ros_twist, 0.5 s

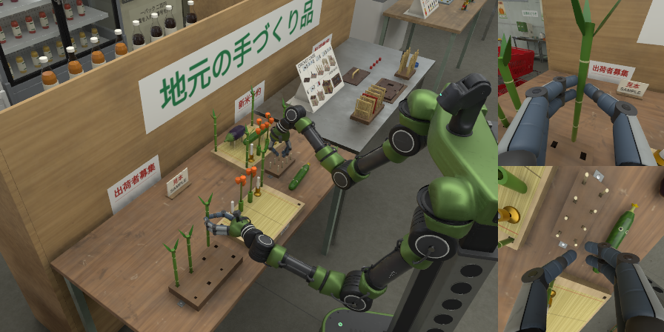R 539 -554 132, -9 -9 -99, -98 -16 11, 12, tips 0 -15 145, 12 14 146, -12 14 146. L 750 -12 206, 98 -17 -5, -18 -98 0, 7, tips 0 12 146, 12 -12 147, -12 -13 147. Base. Camera 465 1050 1372, 10 -76 -64, -99 -16 3

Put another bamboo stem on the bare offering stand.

right_twist: {linear: {x: 0.000, y: 0.000, z: 0.000}, angular: {x: 0.00, y: 0.00, z: 0.00}}
right_gripper: {position: 0.012}
right_thumb: {thumb_x: 0.000, thumb_y: 0.000, thumb_z: 0.000}
right_index: {index_x: 0.000, index_y: 0.000, index_z: 0.000}
right_middle: {middle_x: 0.000, middle_y: 0.000, middle_z: 0.000}
left_twist: {linear: {x: -0.032, y: -0.207, z: 0.015}, angular: {x: 0.00, y: 0.00, z: 0.00}}
left_gripper: {position: 0.000}
left_thumb: {thumb_x: 0.000, thumb_y: 0.000, thumb_z: 0.000}
left_index: {index_x: 0.000, index_y: 0.000, index_z: 0.000}
left_middle: {middle_x: 0.000, middle_y: 0.000, middle_z: 0.000}
cmd_vel: {linear: {x: 0.000, y: 0.000}, angular: {z: 0.000}}
